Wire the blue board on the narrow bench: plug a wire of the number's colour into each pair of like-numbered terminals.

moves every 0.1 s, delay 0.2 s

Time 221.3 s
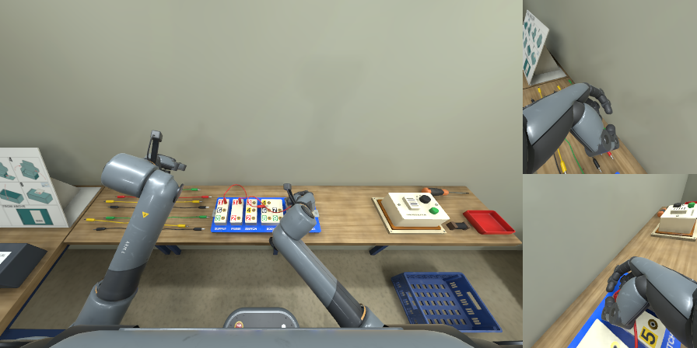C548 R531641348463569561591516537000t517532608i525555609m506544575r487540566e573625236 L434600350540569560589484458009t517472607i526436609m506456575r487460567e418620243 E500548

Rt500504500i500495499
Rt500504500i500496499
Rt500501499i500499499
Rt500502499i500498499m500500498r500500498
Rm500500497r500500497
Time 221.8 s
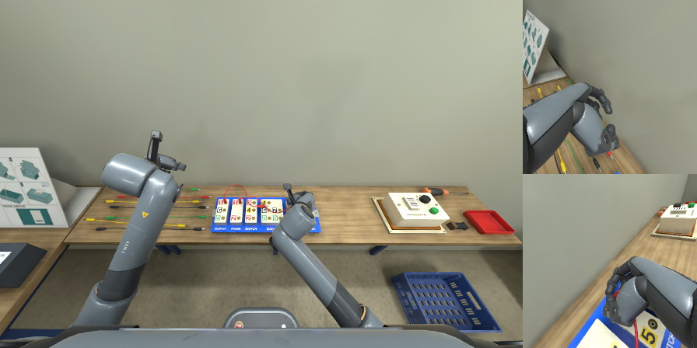C548 R531641348463569562591516537000t517537608i524549609m506544575r487540566e573625236 L434600350540569560589484458009t517472607i526436609m506456575r487460567e418620243 E500548

Rt500503499i500498499m500500497
Rm500500497r500500498
R501497500
R501489500e501499504
R501480500500501500500e500500506
R500473499r500501499e497501507
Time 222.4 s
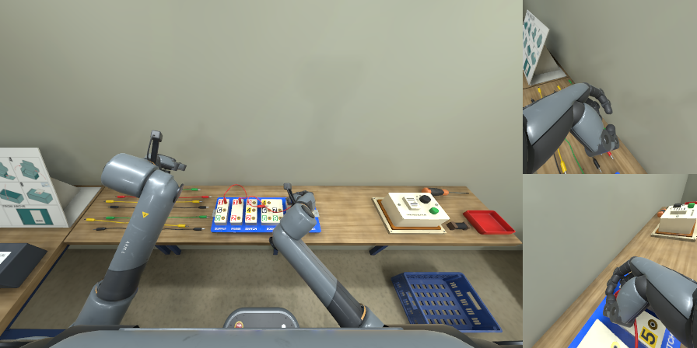C548 R531640348463569561591516537000t517537608i524549609m506544571r487540563e573625236 L434600350540569560589484458009t517472607i526436609m506456575r487460567e418620243 E500548

R502470498502504501500e493501507
R505470498506511501500e490502506
R508471497509517501500e495500510
R509473496511521502500e496500512
R510474496512523502500e489501511
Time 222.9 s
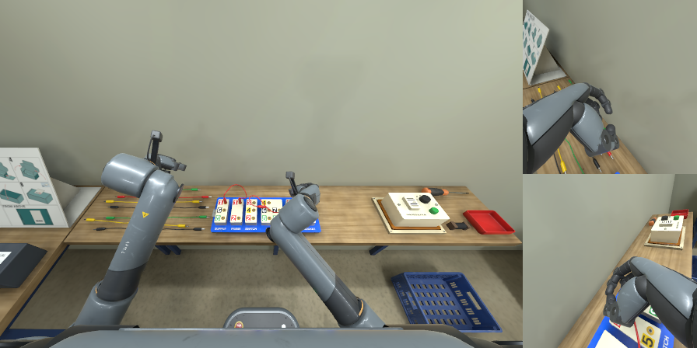C548 R533625348469565569595515528000t517537608i524549609m506544570r487541562e570625239 L434600350540569560589484458009t517472607i526436609m506456575r487460567e418620243 E500548

R510475496513523502500i500500499e482502510
R510474496513523502500e481501511
R512475497512522502500
R516476498511519501500
R520479499509514500500
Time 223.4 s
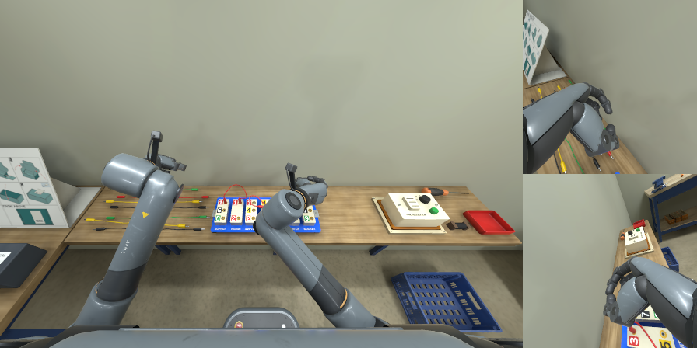C548 R540611346500547588598518490000t517538607i524550608m506544570r487541562e564626245 L434600350540569560589484458009t517472607i526436609m506456575r487460567e418620243 E500548

R523481500507509500500
R526483501505505500500
R528484501504503500500
R529486502504501500500e516499499
R528487502504500499500e518499499
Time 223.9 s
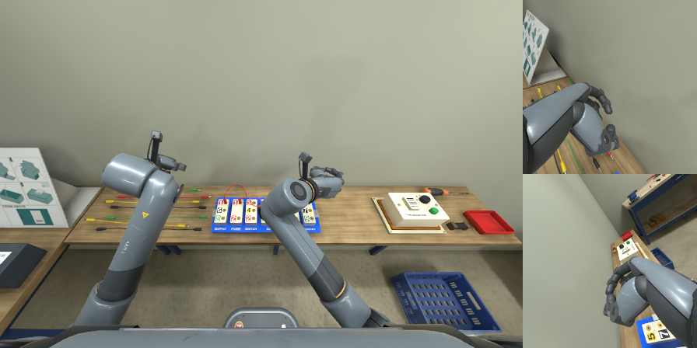C548 R552600346518535592594521474000t517538607i524550608m506544570r487541562e562625249 L434600350540569560589484458009t517472607i526436609m506456575r487460567e418620243 E500548

R528487502503500499500e517499498
R529488501502500499500
R530490501502500499500e508499493
R531494501e505500491
R531498502500500500500e508499492
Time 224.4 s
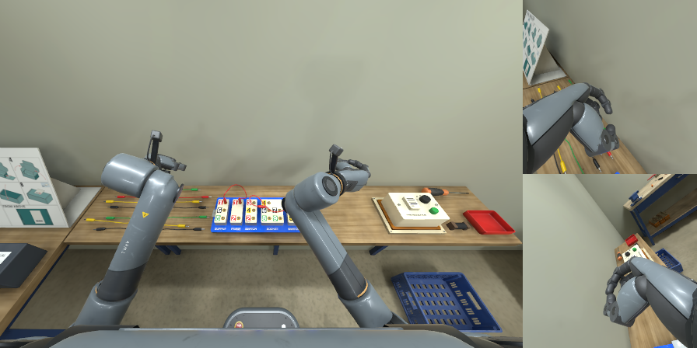C548 R568592348518529594594522475000t517538607i524550608m506544570r487541562e570625248 L434600350540569560589484458009t517472607i526436609m506456575r487460567e418620243 E500548

R531503502498500501500e511498493
R531507502497501501500
R529509501497501501500
R524509501497500500500
R517506500497500500500
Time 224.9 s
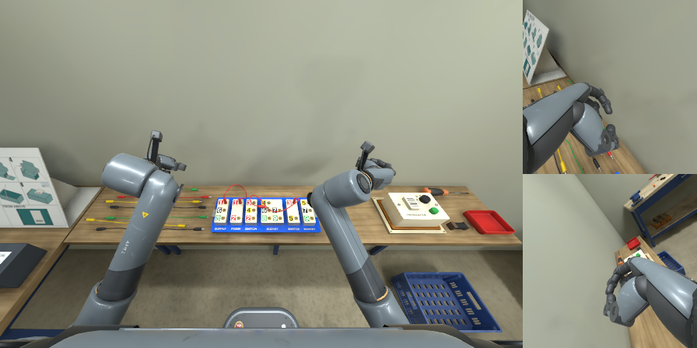C548 R584594349518532593594522474000t517538607i524550608m506544570r487541562e574624243 L434600350540569560589484458009t517472607i526436609m506456575r487460567e417620243 E500548

R508503500
hold
hold
R500499500
R499500500499499499500
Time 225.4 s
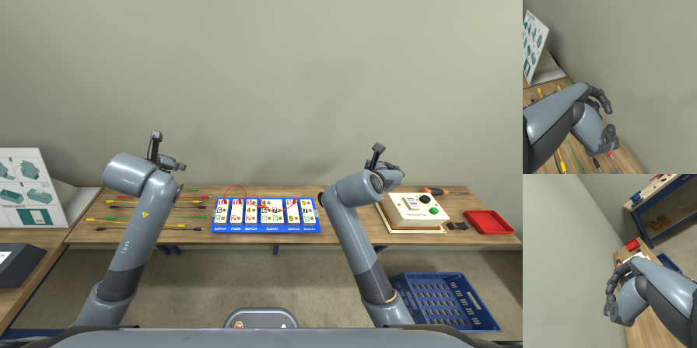C548 R590596349518535592594521474000t517538607i524550608m506544570r487541562e576624241 L434600350540569560589484458009t517472607i526436609m506456575r487460567e418620243 E500548

R495500499497496497500t500498500i500504500m500500501r500499502
R490501499495493494500t501495500i501509501m500500504r500499504e511497495
R485502498492489491500t500493501i501511501m500500505r500499504
R482503498489487488500t500495500
R479503498488485486500m500500501
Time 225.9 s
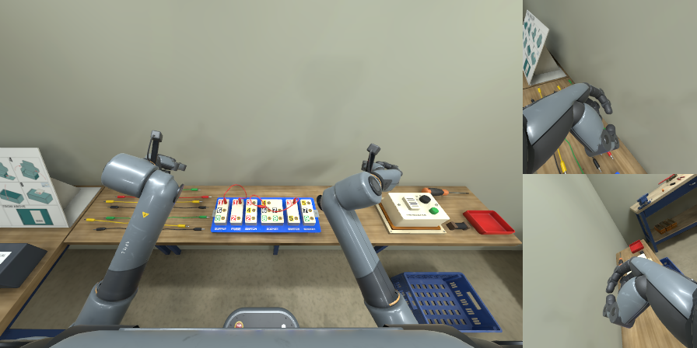C548 R587596349514538591597514480000t517535607i525556609m506544573r487540565e578623241 L434600350540569560589484458009t517472607i526436609m506456575r487460567e418620243 E500548

R478503498487484485500
R478503498487483485500
R477503499486483485500e520492502
R476503499486483485500e519491505
R477503499487483485500e516492507
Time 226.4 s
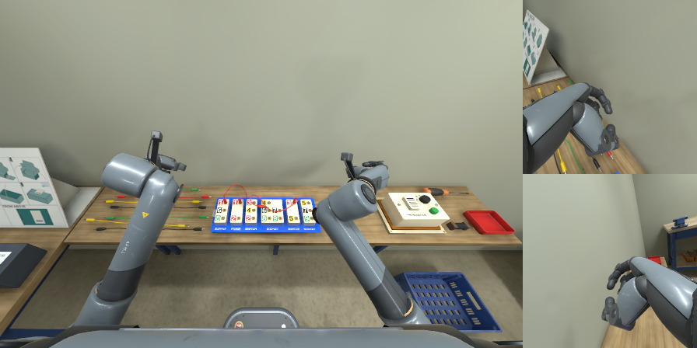C548 R575599348501557582599485509005t517531607i525562609m506544575r487540566e587621238 L434600350540569560589484458009t517472607i526436609m506456575r487460567e418620243 E500548

R477503499487483486500e514493509
R476503499486483486500e513493513
R476503499486483485500e511492515
R476503499487483485500e509492517
R476503499487483485500e507493520
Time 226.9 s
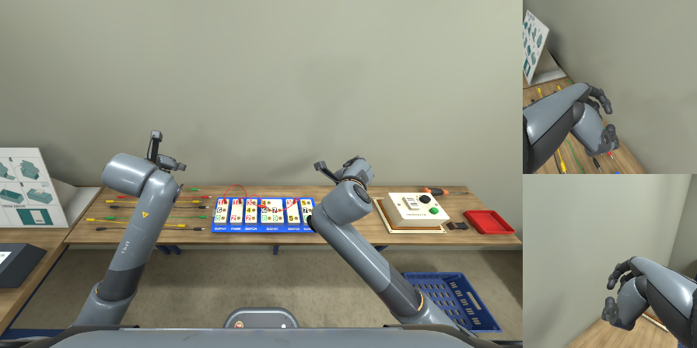C548 R562601346497576565583466544005t517531607i525562609m506544575r487540566e595616243 L434600350540569560589484458009t517472607i526436609m506456575r487460567e418620243 E500548

R476503499486483486500e505493522
R475503500486484486500e503493524
R475503500487483485500e501492526
R475504499487483485500e499493526
R475504499486483486500e496493528
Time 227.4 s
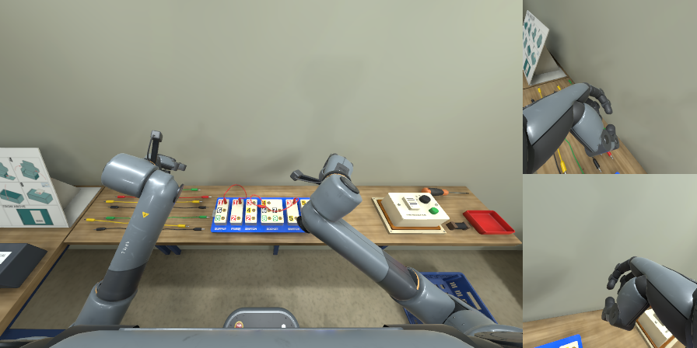C548 R549603345503589545553461575005t517531607i525562609m506544575r487540566e598613254 L434600350540569560589484458009t517472607i526436609m506456575r487460567e417620243 E500548

R475504499486484486500
R474504499486484485500
R473505499486483485500
R469509499486484486500
R462517498487487486500
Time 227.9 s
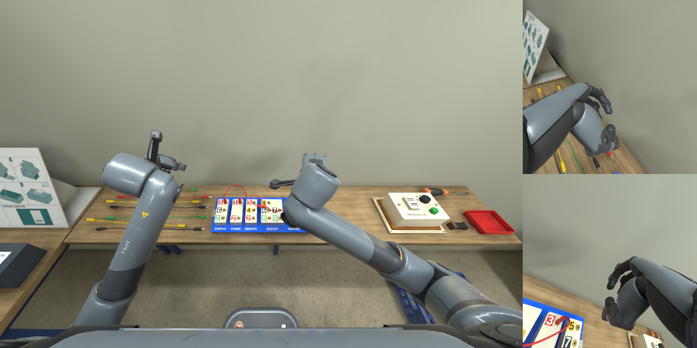C548 R536606343519595525516472595005t517531607i525562609m506544575r487540566e595609269 L434600350540569560589484458009t517472607i526436609m506456575r487460567e417620243 E500548

R456526497488493488500e466499528
R454534497492501493500e461503520
R456538497496507497500e459508511
R462536497499510499500e461509504
R469530497500510500500e467508501
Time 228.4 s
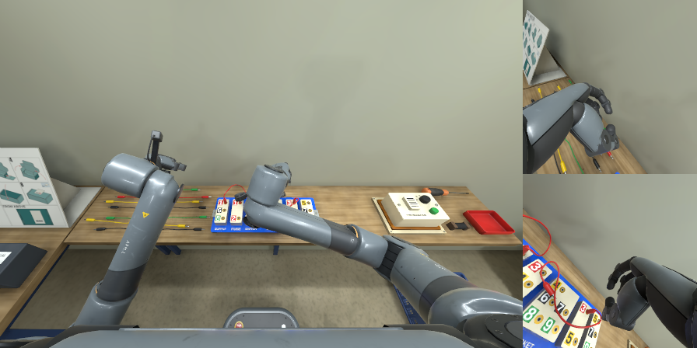C548 R515619341536593509500490599005t517531607i525562609m506544575r487540566e580608283 L434600350540569560589484458009t517472607i526436609m506456575r487460567e418620243 E500548

R478522498501507501500
R486515499501504501500
R494507499
hold
hold
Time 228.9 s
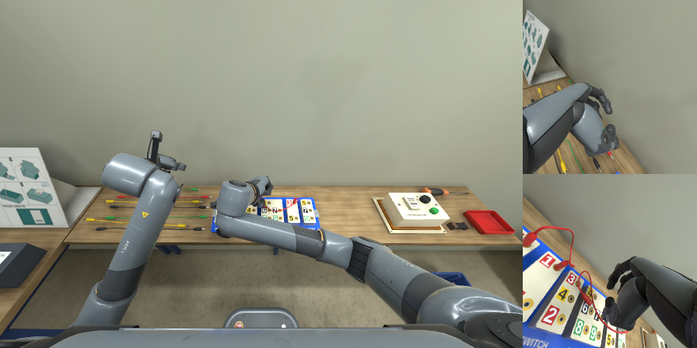C548 R502632340538593504513490599005t517531607i525562609m506544575r487540566e564611284 L434600350540569560589484458009t517472607i526436609m506456575r487460567e418620243 E500548

hold
hold
R499505501499502500500
R499512502499503500500
R498519502500503500500
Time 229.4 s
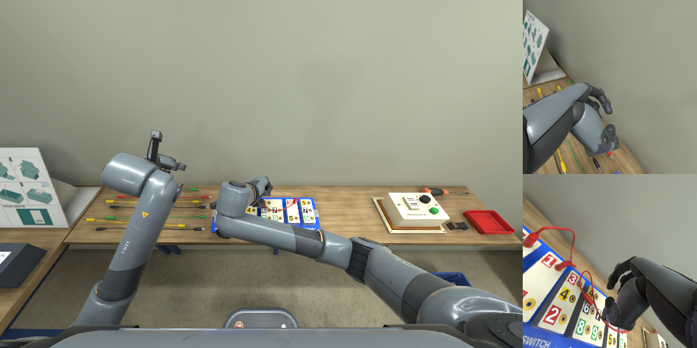C548 R502632339537593504514490599005t517531607i525562609m506544575r487540566e564611284 L434600350540569560589484458009t517472607i526436609m506456575r487460567e418620243 E500548

R498523502500503500500
R498521501
R499516500500501501500
hold
R501502500
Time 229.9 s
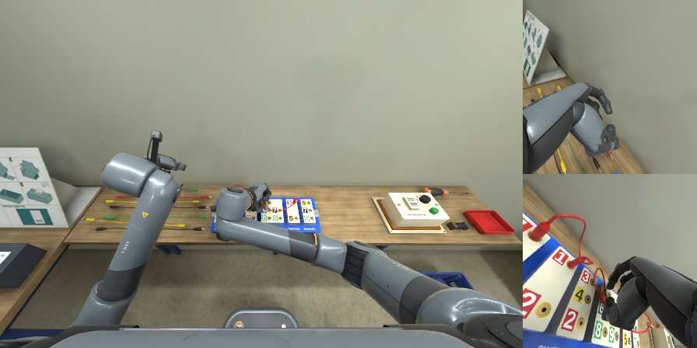C548 R501642340538593502518491598005t517531607i525562609m506544575r487540566e562613282 L434600350540569560589484458009t517472607i526436609m506456575r487460567e418620243 E500548

R500500500
R500500500
hold
hold
R500501500
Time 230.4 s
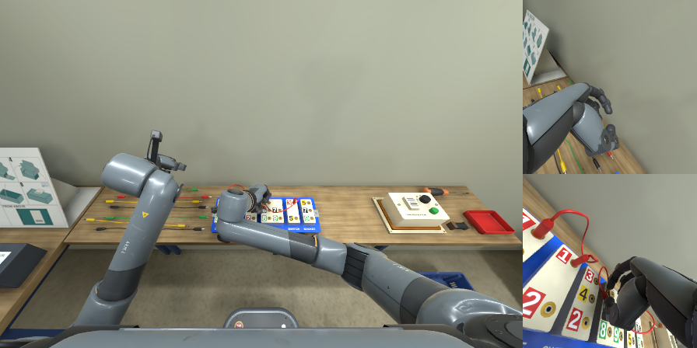C548 R501643340537593502519491598005t517531607i525562609m506544575r487540566e562613281 L434600350540569560589484458009t517472607i526436609m506456575r487460567e418620243 E500548

R500502500
R500502500
R500502500
R500502500
R500502500
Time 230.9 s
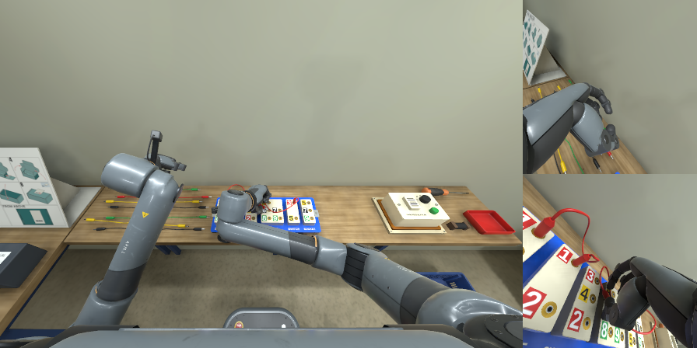C548 R501644340537593502519491598005t517531607i525562609m506544575r487540566e562613281 L434600350540569560589484458009t517472607i526436609m506456575r487460567e418620243 E500548

R500502500
R500502500
R500502500
hold
hold
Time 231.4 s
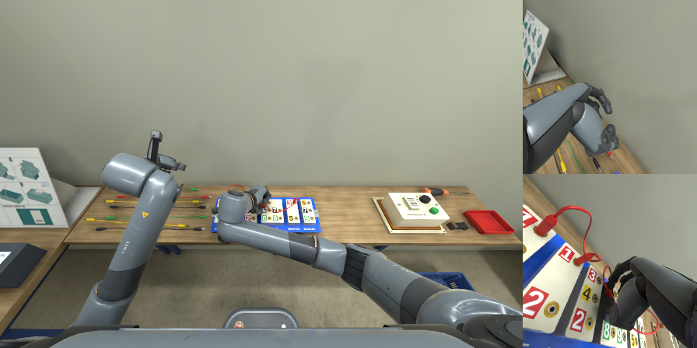C548 R501645340537593502519491598005t517531607i525562609m506544575r487540566e562613281 L434600350540569560589484458009t517472607i526436609m506456575r487460567e418620243 E500548

hold
Rt500502500i500498499
Rt500506500i499495499
hold
Ri499495500
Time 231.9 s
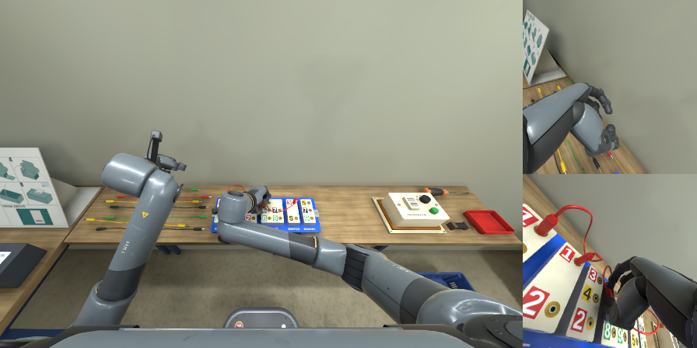C548 R501645340537593502519491598004t517532607i525561609m506544575r487540566e562614281 L434600350540569560589484458009t517472607i526436609m506456575r487460567e418620243 E500548

Rt501501499i500498499
Rt501504498i499496498m500500497r500500498
Rt502507496i500493496r500500497
Rm500500497
Rt502507497m500500497r500500497
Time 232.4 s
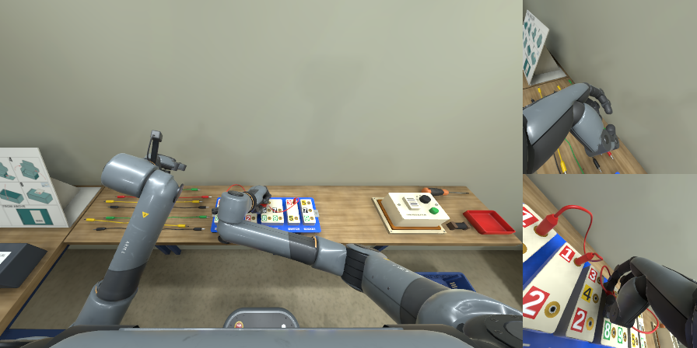C548 R501645340537593502519491598000t517535607i525557609m506544573r487540565e562614281 L434600350540569560589484458009t517472607i526436609m506456575r487460567e418620243 E500548

Rm500500497r500500497
Rt502507497m500500497
Rm500500497r500500497
hold
Ri499493496m500500497r500501497
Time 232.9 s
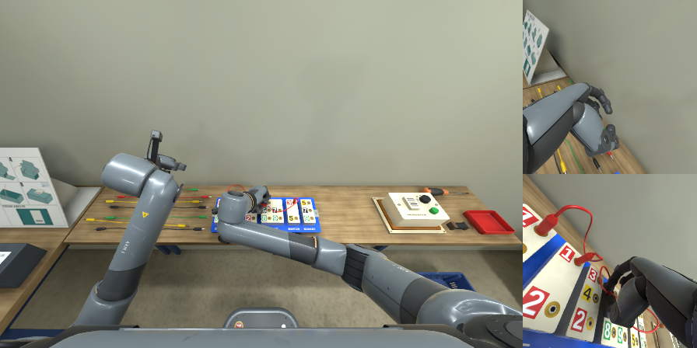C548 R501645340537593502519491598000t516536607i525557609m506544569r487540561e562614281 L434600350540569560589484458009t517472607i526436609m506456575r487460567e418620243 E500548

hold
hold
R500494497m500501498r500501499
R498487494
R503480491500499499500e505497503
R510474489500497499500
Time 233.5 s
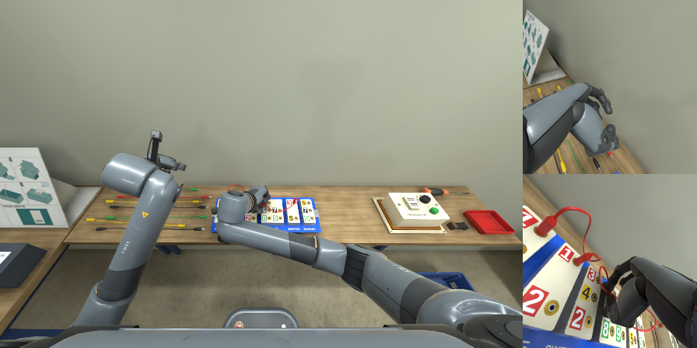C548 R501644339537593502519491598000t516536607i525557609m506544564r487542557e562614280 L434600350540569560589484458009t517472607i526436609m506456575r487460567e418620243 E500548

R519475489500495500500
R526478490500494500500
R530481491500494499500
R531483491500493499500
R532486493500491500500e540493489
